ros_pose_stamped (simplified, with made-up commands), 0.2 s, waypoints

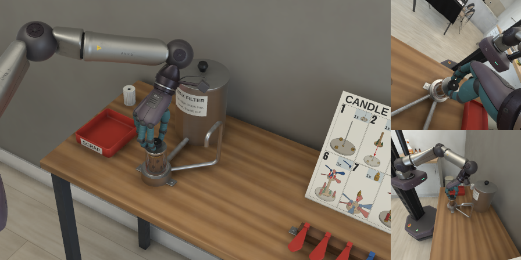R 551 -7 128, 0 0 -100, -90 -44 1, 27, tips 15 23 125, 24 66 126, 6 66 126, -10 40 66, -22 39 60. Base. Camera 97 -1059 1133, 37 67 -64, 89 -45 3
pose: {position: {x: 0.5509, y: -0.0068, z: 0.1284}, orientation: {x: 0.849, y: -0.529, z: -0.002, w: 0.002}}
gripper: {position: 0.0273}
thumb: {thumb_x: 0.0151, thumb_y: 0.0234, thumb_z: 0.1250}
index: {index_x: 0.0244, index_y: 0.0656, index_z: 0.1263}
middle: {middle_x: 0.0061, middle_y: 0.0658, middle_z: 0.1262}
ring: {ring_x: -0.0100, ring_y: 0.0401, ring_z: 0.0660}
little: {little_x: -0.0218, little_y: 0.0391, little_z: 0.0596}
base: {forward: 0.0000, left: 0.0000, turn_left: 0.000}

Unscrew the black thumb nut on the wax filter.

pose: {position: {x: 0.5524, y: -0.0066, z: 0.1276}, orientation: {x: 0.851, y: -0.525, z: -0.001, w: 0.002}}
gripper: {position: 0.0107}
thumb: {thumb_x: 0.0161, thumb_y: 0.0394, thumb_z: 0.1210}
index: {index_x: 0.0234, index_y: 0.0616, index_z: 0.1243}
middle: {middle_x: 0.0061, middle_y: 0.0618, middle_z: 0.1232}
ring: {ring_x: -0.0100, ring_y: 0.0410, ring_z: 0.0640}
little: {little_x: -0.0208, little_y: 0.0391, little_z: 0.0576}
base: {forward: 0.0000, left: 0.0004, turn_left: 0.000}
